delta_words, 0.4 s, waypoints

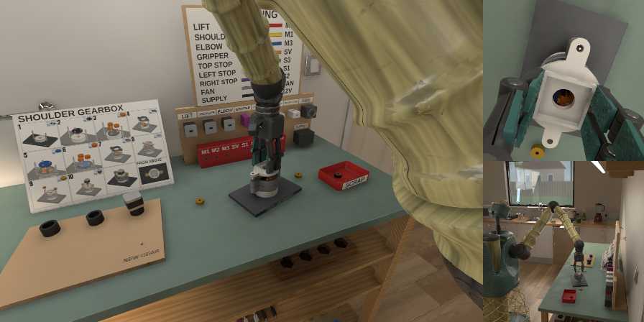R 62 327 604, -1 100 0, -62 0 78, 48. Camera 1263, -2 47 88, 100 3 0

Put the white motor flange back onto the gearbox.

R down 11 tipaway 0 close 12
